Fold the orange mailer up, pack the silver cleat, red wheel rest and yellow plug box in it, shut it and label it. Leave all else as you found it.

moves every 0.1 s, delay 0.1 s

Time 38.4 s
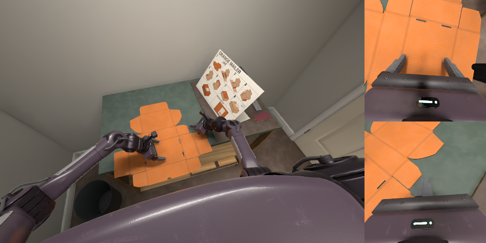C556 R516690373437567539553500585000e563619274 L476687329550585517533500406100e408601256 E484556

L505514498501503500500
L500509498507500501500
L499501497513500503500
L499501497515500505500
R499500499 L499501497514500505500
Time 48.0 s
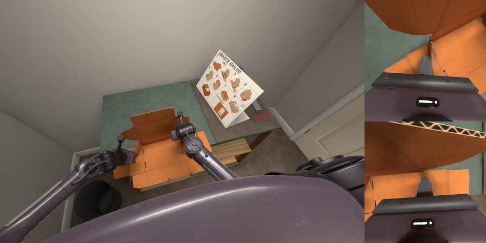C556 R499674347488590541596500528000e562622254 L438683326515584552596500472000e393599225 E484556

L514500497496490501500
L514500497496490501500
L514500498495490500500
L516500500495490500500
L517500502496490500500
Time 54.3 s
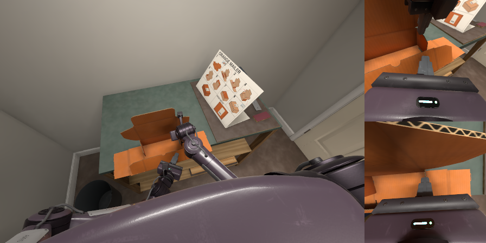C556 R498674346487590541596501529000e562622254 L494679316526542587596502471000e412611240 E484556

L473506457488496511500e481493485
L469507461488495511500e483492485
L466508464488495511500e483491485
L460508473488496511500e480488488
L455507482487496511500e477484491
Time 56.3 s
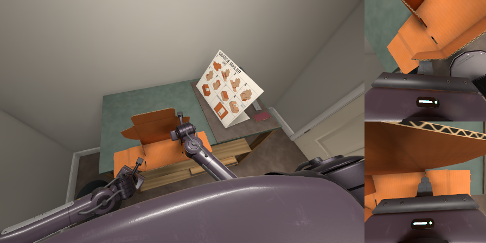C556 R499674347487590541596501528000e562622254 L444683302486587547581537455000e388592229 E484556

L506498512496508503500
L507498511496508503500
L508499510496508503500
L510499509496508503500
L512499508496508503500e509508512
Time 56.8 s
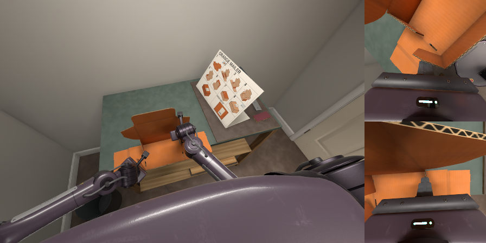C556 R499674347487590541596501528000e562622254 L446682308488590542571538440000e392596233 E484556

L512500507496508503500e510508513
L513500507495508503500e512509512
L518499505494510503500
L523499503493513503500
L524501499493514504500
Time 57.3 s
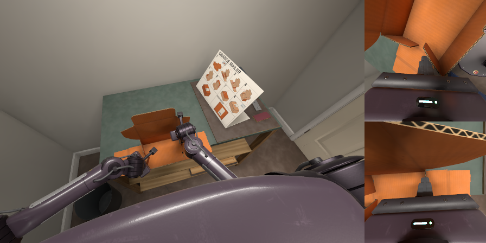C556 R499674347487590541596501528000e562622254 L453682311489592537558536427000e397600239 E484556

L524502495494514504500
L521504493494512503500
L518506491494511502500
L514508490495511502500
L511508490496509502500
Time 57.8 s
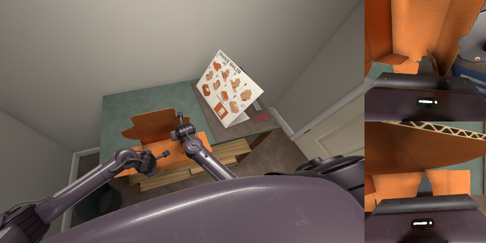C556 R498674346487590541596501528000e562622254 L464684309492596528536529411000e405605244 E484556

L507504494498505501500
hold
hold
hold
L495488513500500500540
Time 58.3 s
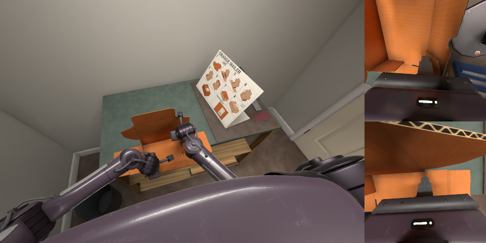C556 R498674346487590541596501529000e562622254 L467686307492596525528526408000e407606245 E484556

L488476524499500499540
L481471516493501498540e506499512
L478472501487502496540e495484526
L478474495486501496540e478460540
L478477495487500498540e473449540
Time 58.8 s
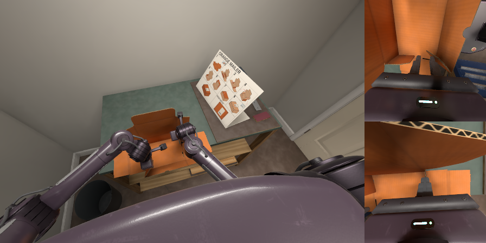C556 R498674346487590541596501529000e562622254 L458673312497599513526514405038e403598256 E484556

L481482493488500498540e479455529
L492493487493500498539e486472513
L501505484e493487503
L502515491e499494504
L499518504e503494509
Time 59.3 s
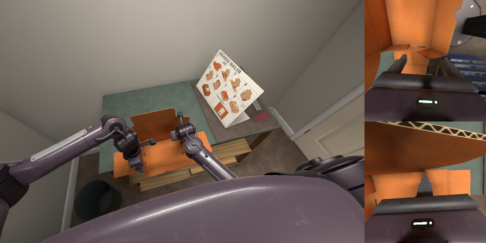C556 R499674346487590541596501528000e562622254 L453669307500600500526500404098e397585263 E484556

L496512516e505489515
L494504525e507488517
L493503527
L494507523
L495510518
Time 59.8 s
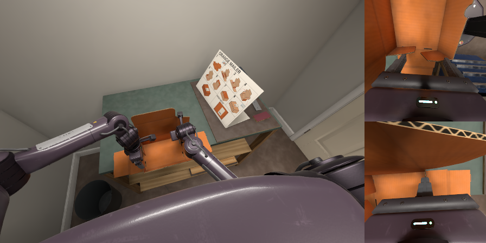C556 R498674347487590541596501529000e562622254 L450673316501600499526499404098e399580270 E484556

L496512512
L498510505501500501500
L499509502
hold
hold
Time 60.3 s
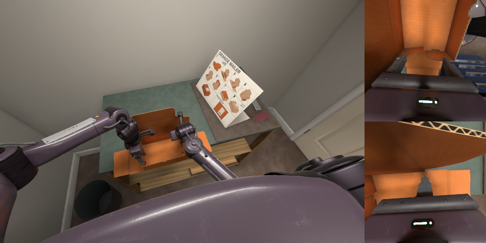C555 R498674347487590541596501528000e561622255 L448674322501600499526499403096e401580273 E484556

hold
hold
R512492489500500499500
R522480479502501500500
R526479472505501501500
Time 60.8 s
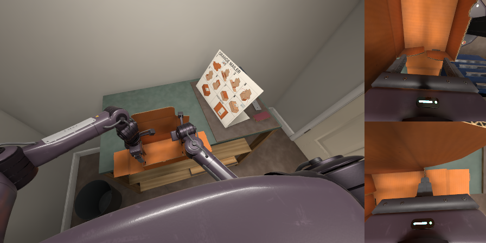C556 R502671343488590542596500528000e568621251 L449674323500600501526501403098e401580272 E484556

R528489465505500501500
R528497463504500501500
R526503463504501501500
R524510464505501501500e529477466
R521518467505500501500e523477469
